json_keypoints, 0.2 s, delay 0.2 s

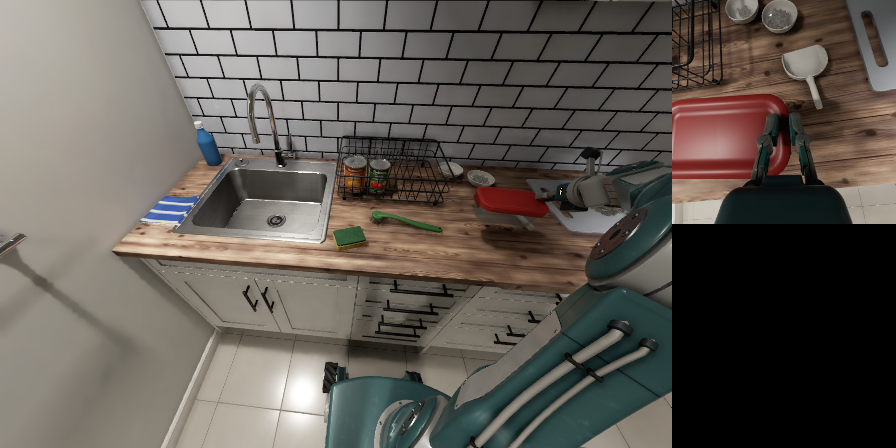R 549 -354 186, 69 -2 -72, -9 -99 -6, 11. Base. Camera 22 161 574, 69 7 -72, 10 -99 0
{"arm": {"points": [465.9, -351.9, 272.2, 550.6, -338.5, 186.8, 548.0, -369.4, 185.0]}, "base": [0.0, 0.0, 0.000]}

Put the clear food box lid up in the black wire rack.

{"arm": {"points": [506.2, -264.8, 296.4, 590.5, -261.5, 210.4, 587.6, -281.4, 209.2]}, "base": [0.0, 0.1, 0.000]}
